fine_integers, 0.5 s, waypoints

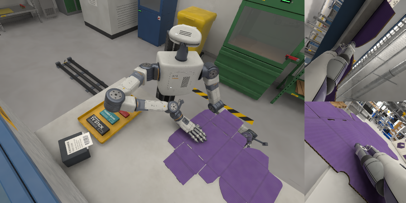R 438 13 839, 20 21 -96, 65 70 29, 31, tips 56 104 75, 27 144 96, 4 155 100, -18 145 97, -40 124 83. L 504 341 904, -7 -39 92, -58 77 28, 29, tips 55 -104 74, 27 -144 96, 5 -153 102, -18 -145 98, -40 -125 83. Base. Camera 876 -342 1663, -65 14 -74, 13 99 8
43844,1299,83865,10972,27915,4083,3081,5573,10352,7466,2687,14370,9616,433,15496,10024,-1767,14508,9715,-4030,12448,8349,50394,34077,90421,3638,-1877,5942,2944,5498,-10390,7428,2703,-14355,9641,453,-15313,10199,-1765,-14480,9759,-4000,-12469,8324,0,0,0

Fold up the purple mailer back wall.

43682,1176,83006,11098,28212,3513,1605,5641,10323,7452,2579,13994,10057,536,14593,11007,-1765,14117,10121,-4018,12475,8377,49879,30644,93626,4872,-6580,6432,2939,5500,-10387,7435,2706,-14353,9645,456,-15314,10197,-1764,-14470,9771,-3998,-12489,8329,-2,-4,-1
